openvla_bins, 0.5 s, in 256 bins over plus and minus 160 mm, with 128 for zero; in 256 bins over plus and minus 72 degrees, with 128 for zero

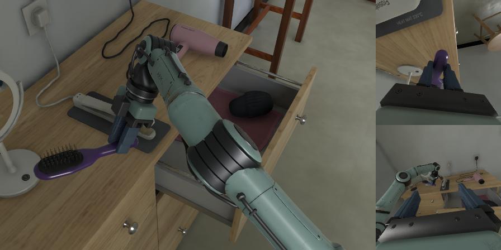R 423 -63 698, -95 -20 24, 31 -63 71, 94. L -154 41 890, -41 83 39, 56 56 -61, 28. Camera 779, 3 -68 -73

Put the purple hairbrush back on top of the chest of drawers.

128 128 128 128 128 128 255 102 166 140 146 100 99 0
